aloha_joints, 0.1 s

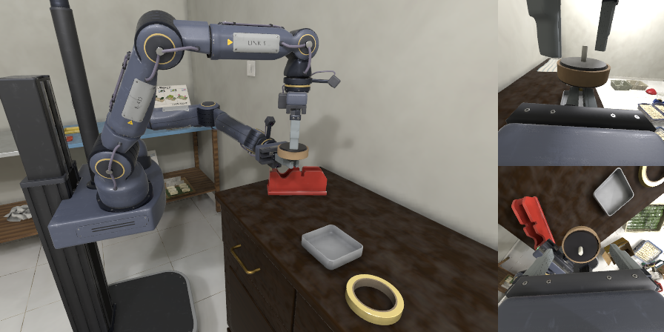R joints 11 25 6 64 -23 89 23, 517 -363 253, 0 0 -100, -48 -88 0, 110. L joints -9 90 60 64 37 15 59, 516 -363 180, 10 -100 0, -100 -10 0, 7. Torso joints 516. Base. Camera 171 -972 457, 31 87 -38, 94 -34 0
[-0.151, 1.570, 1.048, 1.119, 0.646, 0.261, 1.029, 0.07, 0.189, 0.444, 0.105, 1.116, -0.396, 1.548, 0.406, 1.00, 0.516, 0.000, 0.000, 0.000]

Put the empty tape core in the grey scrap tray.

[-0.151, 1.570, 1.048, 1.119, 0.646, 0.260, 1.029, 0.00, 0.201, 0.444, 0.098, 1.188, -0.400, 1.472, 0.415, 0.89, 0.516, 0.000, 0.000, 0.000]
